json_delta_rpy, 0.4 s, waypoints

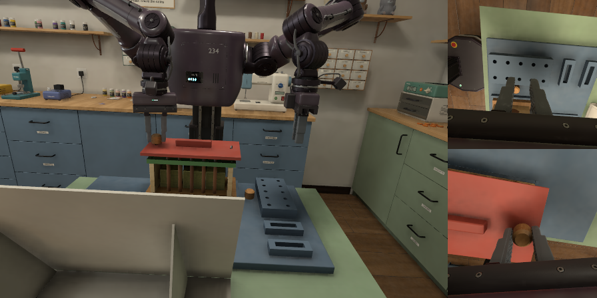R 441 -100 188, 0 0 -100, 25 -97 0, 27. L 463 284 214, 0 0 -100, 100 -1 0, 22. Base. Camera 1146 89 409, -94 0 -33, -2 100 5

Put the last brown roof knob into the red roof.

{"right": {"position": {"x": -0.4, "y": -0.5, "z": -3.5}, "grip": 0.00}, "left": {"position": {"x": -0.4, "y": 0.0, "z": 0.1}}, "base": {"forward": 0.0, "left": 0.1, "turn_left": 0.0}}
